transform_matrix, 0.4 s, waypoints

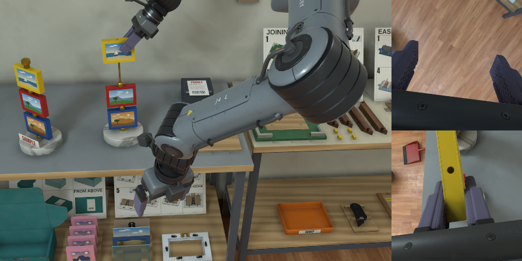R 512 -188 343, 62 26 -73, 39 -92 0, 24. L 287 374 243, 22 -27 -94, -78 -62 0, 94. Base. Camera 140 1102 953, 8 -82 -57, -99 -13 4
right matrix: 0.679 0.386 0.625 0.512 0.281 -0.923 0.264 -0.188 0.678 -0.003 -0.735 0.343; gripper: 0.024
left matrix: 0.585 -0.781 0.217 0.287 -0.734 -0.624 -0.267 0.374 0.344 -0.003 -0.939 0.243; gripper: 0.094
base: 0.000 0.000 0.000

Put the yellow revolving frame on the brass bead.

right matrix: 0.680 0.385 0.624 0.512 0.281 -0.923 0.264 -0.188 0.678 -0.004 -0.735 0.317; gripper: 0.000
